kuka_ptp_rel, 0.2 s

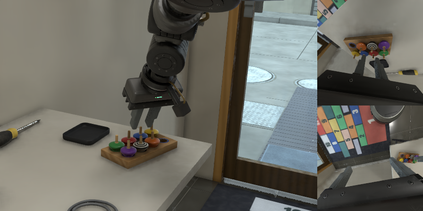R joints -38 144 22 107 -49 30 147, 499 -385 314, 0 0 -100, 0 100 0, 110. L joints 86 -6 -117 62 -39 -8 122, 652 -70 86, 38 -32 -86, 64 77 0, 26. Torso joints 783. Camera 271 738 432, 37 -87 -32, -91 -40 5

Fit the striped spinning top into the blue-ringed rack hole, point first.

R: PTP_REL {A1 -0.01, A2 0.07, A3 0.05, A4 0.01, A5 -0.01, A6 0.01, A7 0.08}
L: PTP_REL {A1 -0.28, A2 0.39, A3 -0.06, A4 0.37, A5 0.28, A6 -0.34, A7 -0.18}
